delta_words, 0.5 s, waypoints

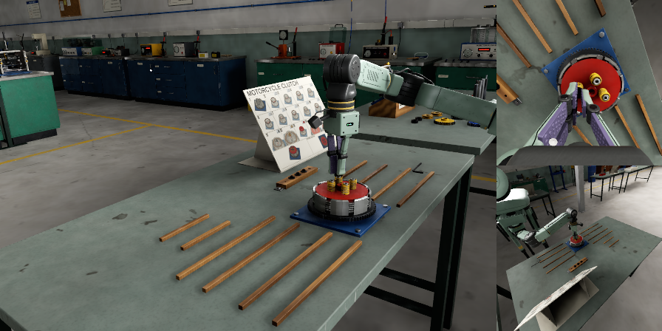R 217 351 1018, 0 100 0, 34 0 -94, 6. Base. Camera 468, -1 31 95, 100 4 0

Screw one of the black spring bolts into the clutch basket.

R left 2 near 1 cw 50 open 1 B500500500
